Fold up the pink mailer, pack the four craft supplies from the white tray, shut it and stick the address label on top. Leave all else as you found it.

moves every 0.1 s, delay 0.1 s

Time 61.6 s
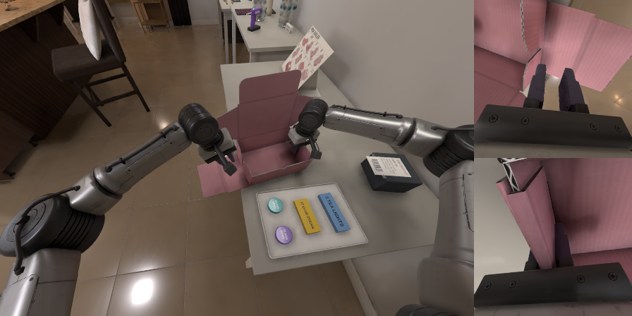C555 R561626350500600500405500468009e625566301 L491605322536592513413539470022e415580262 E478555

L452519476508500475500
L451521476507500476500
L454520478507500479500
R501503500500500503500 L471521486505500487500
R501503500499500505500 L490522495
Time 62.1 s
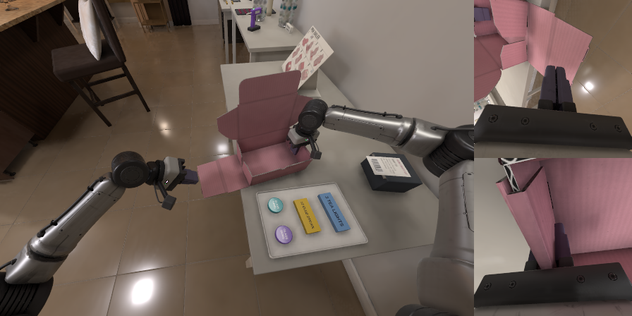C555 R560626350500600500405500468009e625566301 L466614309571565525438576478000e388603232 E478555

R502503501498500507500 L501523501500501499500
R502503500498500506500 L502525501
R501503500499500504500 L501523499
L503520500
L518512506
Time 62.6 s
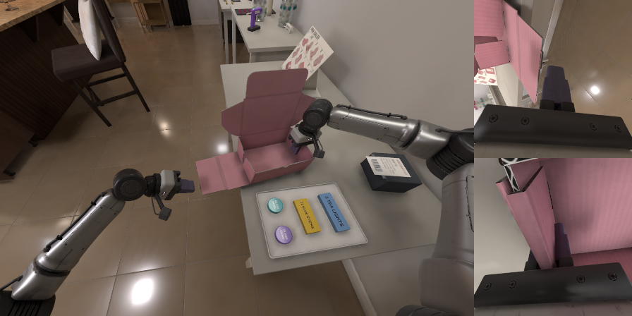C555 R561626350491600497406491468009e627567299 L464625308575562526442579480000e388610226 E478555

L531501511499500501540e515499522
L529475509499500503540e510483527
L516454505498499505540
L515454505499500502540
L519467508501500497540
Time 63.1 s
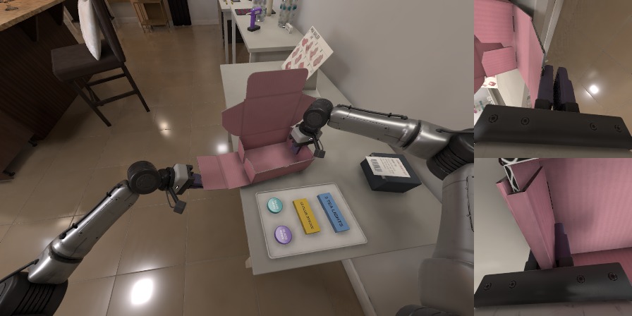C555 R562626350492600497406492467009e627567299 L474619311572565525439576479010e393606235 E478555

L524480510502500493540
L527487511503500491537
L527495512504500490500
L524501511504500491500
L521506510503500492500
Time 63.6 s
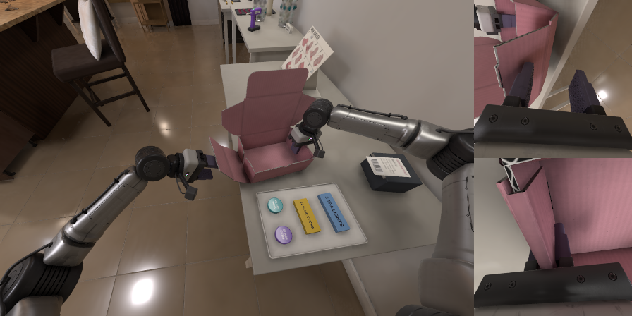C555 R561626350491600497406491468009e627567299 L485608317579555527448583482055e400605243 E478555

L519508509502500493500
L517515508
L514518508
R499503498501500499500 L512509508499500501500
R499503498501500497500 L510494508499500504500
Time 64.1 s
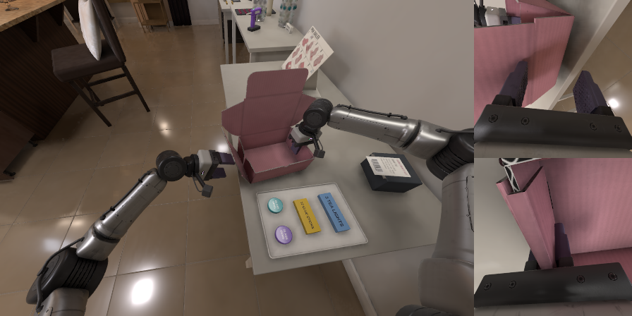C555 R561626350492600497406491468009e627567299 L495614322584546529456589485065e408612246 E478555

R498503498501500496500 L513487509498499508500
R498503498502500495500 L516488510497499511500
R499503498502499495500 L521491512496500513500e519469527
R499503499 L524494512495500514495e524467528
R499503499501500498500 L525498513494500517500
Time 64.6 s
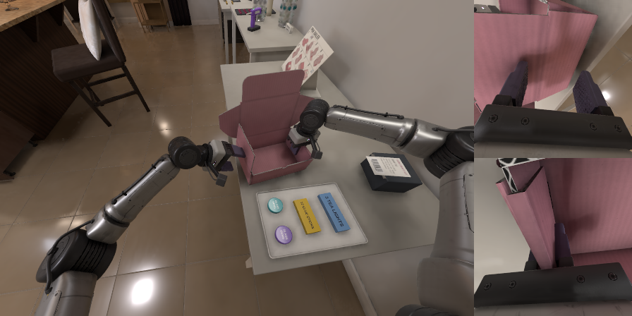C555 R561626350499600499405498468009e625567300 L504609328575561526442579480064e417599259 E478555

L524501512493500520491
L517505508492500525500
R500503499500499500500 L508510503491499528495
L502513500490499530500
L500516499490500530492
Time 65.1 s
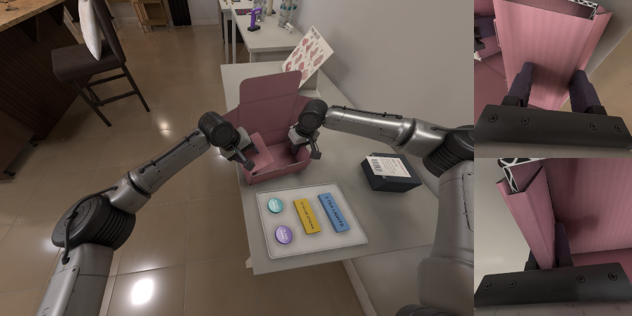C555 R561626350500600500405500468009e625567301 L512610332548586516418551472051e431584269 E478555

L499519499490500529500
L499521498492500526494
L498522498494500518500
L498524498496500510495e518502502
R499503498 L497522497498499504500
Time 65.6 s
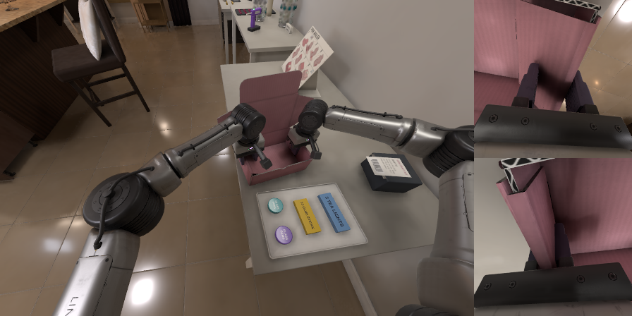C554 R561626350500600500405500468009e625567301 L511619332502600501405502468036e452575274 E478555

L498520497500499501481
L494515496500500500500
L493510495500500499490
L494509495499499500490
L494509495499499501490
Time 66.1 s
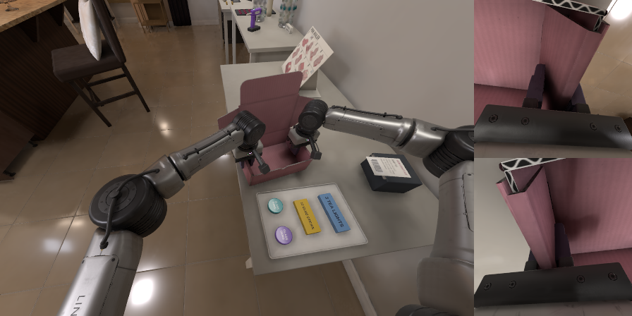C554 R561626350500600500405500468009e625567300 L509623332501600501405501468023e450576274 E478555

L495507496499499502490
L495505496
L495503496
L495501496
L495499497
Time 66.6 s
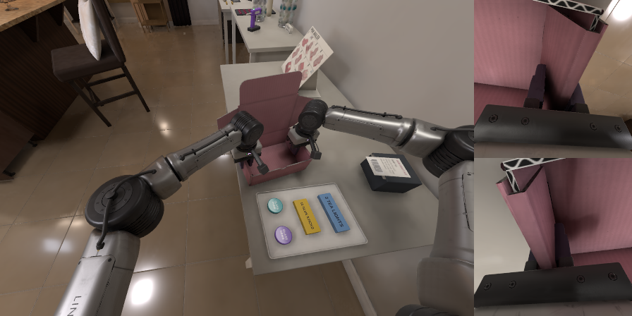C554 R560626350500600500405500467009e625567301 L509623331502600501406502467022e449576274 E478555

L496498498
L496499499
hold
L496501499499500501500
hold
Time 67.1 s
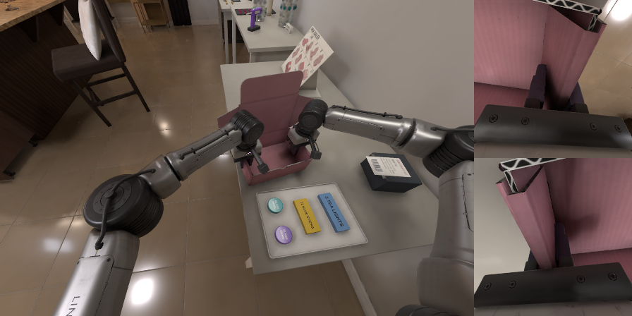C555 R560626349499600500405499467009e625567301 L508622331501600501406501467021e449576274 E478555

hold
L497501498499500502490
L497500498
L497499498
L497498499499500501500
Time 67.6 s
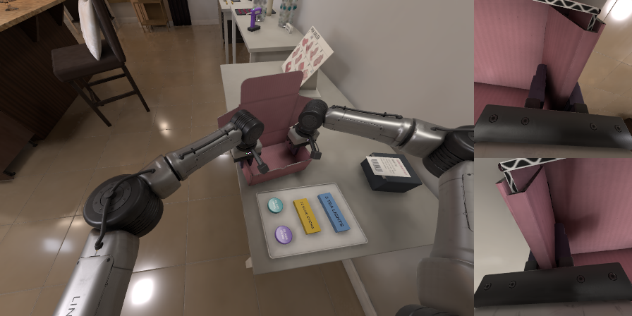C555 R560626349499600500406499467009e625567301 L508622331501600501406501467020e449576274 E478555

L497498499
L497497499
L498497499
L498497499
L498496499
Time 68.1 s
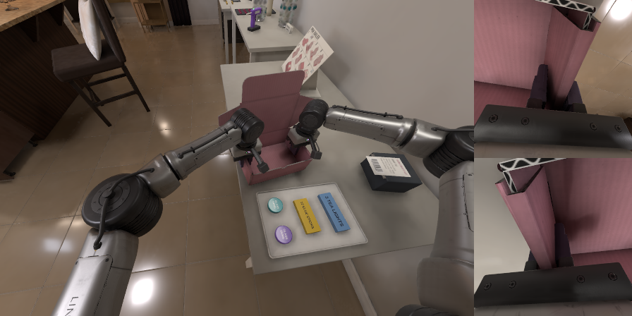C555 R560626349498600499405498467009e625567301 L508620331500600501405501467017e449575274 E478555

L498496499
L499496499499500500490
L499497500
hold
hold
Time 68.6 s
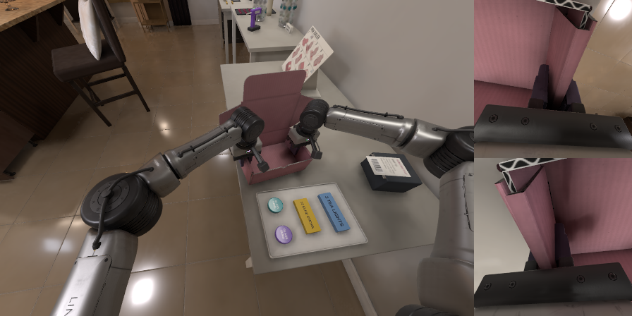C555 R560626349497600499406496467009e625567300 L508619331500600500405500467015e449574274 E478555

hold
hold
L500499499500500500494
L501498500500500500494
L501498500500500500495
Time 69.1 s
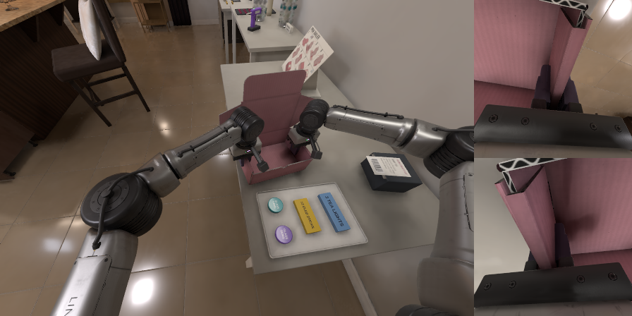C555 R560626349497600499405497467009e625567300 L507619331499600500405500468011e449574274 E478555

L501498500500500499500
hold
hold
L499503500499500503506
L498508500497500507500
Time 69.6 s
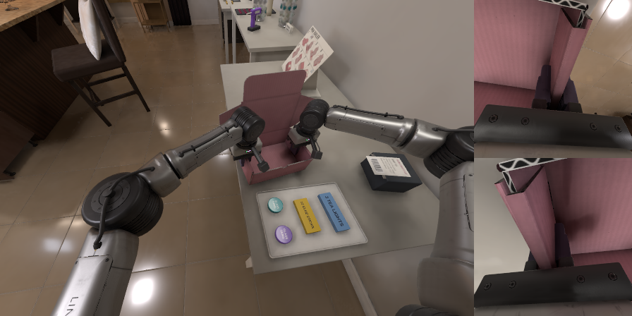C555 R560626349497600499406497467009e625567300 L507619331498600500405498468010e449574274 E478555

L497511499496500511500
L497513498495499513500
L497514498495499514506
L498515498495500514500
L499520498497500510506
